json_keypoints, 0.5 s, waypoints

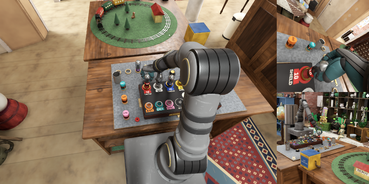R 478 29 146, 0 -1 -100, 71 70 0, 27, tips 13 18 104, 18 58 105, 3 57 105. Base. Head -9 56. Camera 9 148 725, 55 -8 -83, -15 -99 0
{"arm": {"points": [477.1, 29.2, 265.5, 461.0, 12.2, 145.6, 494.1, 44.9, 145.5], "thumb": [12.8, 18.3, 104.4], "index": [17.7, 57.9, 105.4], "middle": [3.1, 57.0, 105.2]}, "base": [0.0, 0.0, 0.000], "head": [-0.150, 0.980]}

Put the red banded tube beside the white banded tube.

{"arm": {"points": [474.5, 25.4, 256.9, 461.6, 17.8, 136.8, 484.4, 40.3, 137.2], "thumb": [13.8, 31.3, 102.2], "index": [17.7, 50.3, 103.6], "middle": [3.5, 52.4, 103.5]}, "base": [0.1, 0.2, 0.000]}
